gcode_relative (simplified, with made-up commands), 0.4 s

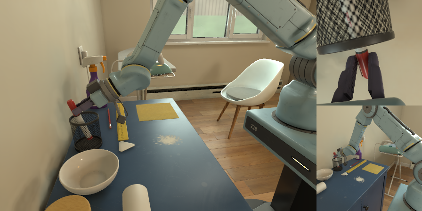R 735 -84 125, 87 10 -47, -11 99 1, 19. Camera 607 430 352, -18 -90 -41, -98 19 0

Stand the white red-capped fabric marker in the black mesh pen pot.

G91 G1 X-1.3 Y-0.9 Z-13.2 A0.0 B0.0 C0.0 S0.0
